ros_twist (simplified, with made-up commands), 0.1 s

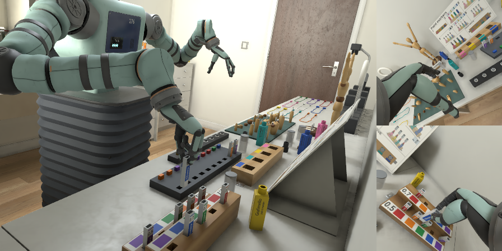R 522 -360 157, 2 0 -100, 98 -20 2, 0, tips 12 31 104, 14 48 105, 6 38 53. L 359 331 266, 0 0 -100, -100 0 0, 81, tips 13 10 103, 18 -89 104, 3 -90 105. Base. Camera 722 -863 396, -36 89 -29, 91 40 10

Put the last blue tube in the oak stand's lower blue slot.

right_twist: {linear: {x: 0.007, y: -0.224, z: -0.016}, angular: {x: 0.00, y: 0.00, z: 0.00}}
right_gripper: {position: 0.000}
right_thumb: {thumb_x: 0.009, thumb_y: 0.011, thumb_z: -0.005}
right_index: {index_x: 0.000, index_y: 0.000, index_z: 0.000}
right_middle: {middle_x: 0.000, middle_y: 0.000, middle_z: 0.000}
left_twist: {linear: {x: 0.000, y: 0.000, z: 0.000}, angular: {x: 0.00, y: 0.00, z: 0.00}}
left_gripper: {position: 0.081}
left_thumb: {thumb_x: 0.000, thumb_y: 0.000, thumb_z: 0.000}
left_index: {index_x: 0.000, index_y: 0.000, index_z: 0.000}
left_middle: {middle_x: 0.000, middle_y: 0.000, middle_z: 0.000}
cmd_vel: {linear: {x: 0.000, y: 0.000}, angular: {z: 0.00}}
